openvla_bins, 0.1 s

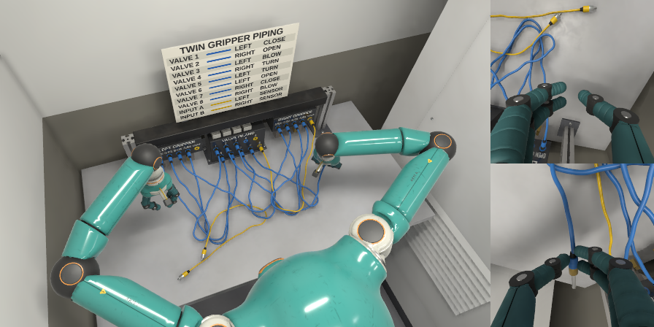R 291 -3 1240, 21 22 95, -86 -43 29, 6, tips 0 -12 145, 12 10 146, -12 13 147. L -249 121 1042, -3 57 82, -85 42 -33, 15, tips 0 17 146, 12 -16 146, -12 -15 147. Base. Camera 1128, 2 -58 -82

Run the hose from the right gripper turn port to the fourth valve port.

115 124 125 133 116 109 0 128 128 128 128 128 128 128 128 128 128 128 128 128 128 128 31 128 128 128 128 128 128 128 128 128 128 128 128
